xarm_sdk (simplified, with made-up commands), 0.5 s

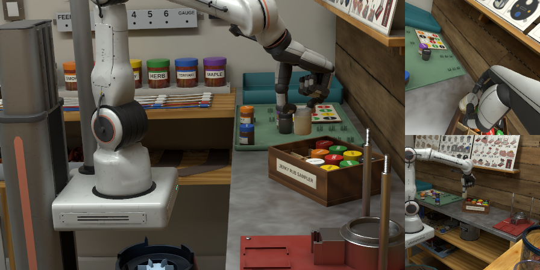R 525 -89 148, 3 9 -100, 83 55 8, 19, tips 25 39 155, 24 94 157, 9 64 89, -14 61 80, -31 59 73. Base. Camera 410 -1591 509, -8 96 -26, 100 7 -4
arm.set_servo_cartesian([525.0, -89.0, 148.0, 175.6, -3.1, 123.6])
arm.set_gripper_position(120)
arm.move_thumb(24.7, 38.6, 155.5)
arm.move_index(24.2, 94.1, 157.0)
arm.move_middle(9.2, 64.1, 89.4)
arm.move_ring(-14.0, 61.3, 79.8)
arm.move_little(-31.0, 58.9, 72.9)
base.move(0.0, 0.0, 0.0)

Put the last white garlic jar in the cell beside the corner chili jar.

arm.set_servo_cartesian([531.5, -125.8, 142.3, 176.3, -3.2, 121.7])
arm.set_gripper_position(23)
arm.move_thumb(26.5, 60.6, 145.5)
arm.move_index(28.0, 73.1, 147.0)
arm.move_middle(9.2, 64.0, 90.0)
arm.move_ring(-14.1, 61.6, 79.3)
arm.move_little(-30.1, 59.0, 73.6)
base.move(-0.1, 0.0, 0.0)
